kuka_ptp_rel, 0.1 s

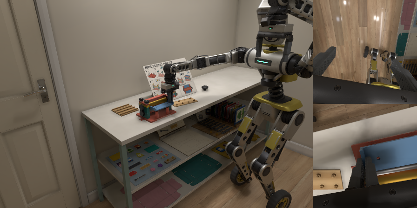R joints 80 27 -72 49 -105 94 -84, 598 -258 91, 0 0 -100, 97 24 0, 5. L joints -34 146 52 58 129 -112 16, 458 317 442, 0 0 -100, 0 -100 0, 110. Torso joints 370. Base. Camera 1242 920 622, -39 -84 -38, -90 43 -5

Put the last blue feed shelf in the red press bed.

R: PTP_REL {A1 -0.19, A2 0.02, A3 -0.19, A4 0.34, A5 -0.25, A6 -0.24, A7 0.33}
R: GRIP(0.2)
